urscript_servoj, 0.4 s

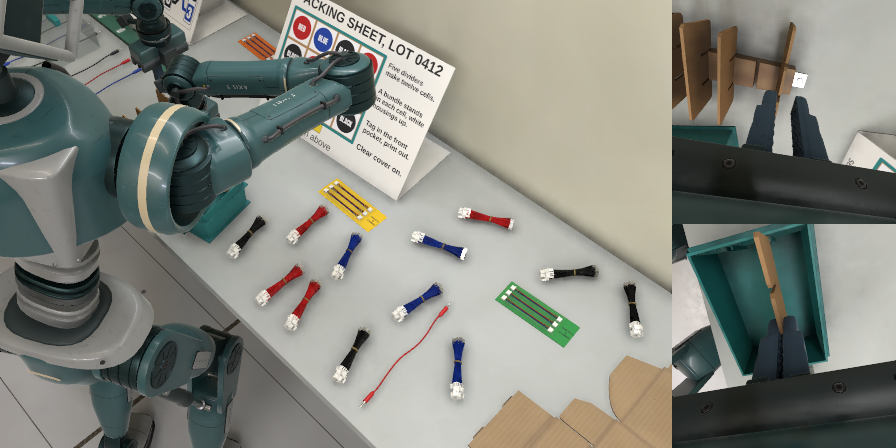R joints 87 36 -103 128 -103 76 22, 319 -85 127, 3 6 -100, 95 -32 0, 2. L joints 86 19 -99 80 88 -79 -59, 510 63 124, 1 -1 -100, 86 -50 1, 16. Torso joints 415. Base. Camera -527 -618 1132, 60 17 -78, 28 -96 0
servoj([1.5228, 0.6207, -1.8064, 2.2312, -1.7957, 1.3266, 0.3904]) # right
rq_move(250) # right
servoj([1.5066, 0.3374, -1.7276, 1.3939, 1.5416, -1.3745, -1.0346]) # left
rq_move(218) # left
set_torso([0.415])
set_base([0.000, 0.000, 0.0000])

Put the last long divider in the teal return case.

servoj([1.4289, 0.6056, -1.8692, 2.1781, -1.9205, 1.2709, 0.3881]) # right
rq_move(255) # right
servoj([1.4443, 0.3009, -1.7529, 1.3804, 1.4894, -1.3303, -0.9866]) # left
set_base([0.000, 0.000, -0.0001])
